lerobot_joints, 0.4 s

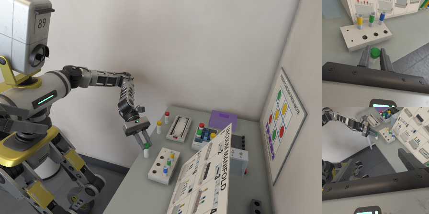R joints 73 71 -15 114 -54 92 -12, 334 -235 366, 35 72 -60, 92 -38 7, 110. L joints 62 55 -76 123 -146 43 46, 497 99 65, 69 -49 -53, -58 -81 0, 24. Torso joints 308. Base. Camera 760 -525 658, -27 82 -51, 94 33 3
{"right_j1.pos": 73.2, "right_j2.pos": 71.1, "right_j3.pos": -15.3, "right_j4.pos": 114.1, "right_j5.pos": -54.1, "right_j6.pos": 91.8, "right_j7.pos": -11.7, "right_grip.pos": 100, "left_j1.pos": 61.8, "left_j2.pos": 55.1, "left_j3.pos": -75.6, "left_j4.pos": 122.7, "left_j5.pos": -146.3, "left_j6.pos": 43.2, "left_j7.pos": 46.4, "left_grip.pos": 21, "t1.pos": 308.4, "forward.pos": 0.0, "left.pos": 0.0, "turn_left.pos": 0.0}

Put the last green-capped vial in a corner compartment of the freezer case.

{"right_j1.pos": 73.1, "right_j2.pos": 71.2, "right_j3.pos": -15.3, "right_j4.pos": 114.2, "right_j5.pos": -54.1, "right_j6.pos": 91.8, "right_j7.pos": -11.7, "right_grip.pos": 100, "left_j1.pos": 67.8, "left_j2.pos": 56.5, "left_j3.pos": -75.6, "left_j4.pos": 123.3, "left_j5.pos": -139.4, "left_j6.pos": 45.2, "left_j7.pos": 44.9, "left_grip.pos": 17, "t1.pos": 308.7, "forward.pos": 0.1, "left.pos": 0.0, "turn_left.pos": 0.0}
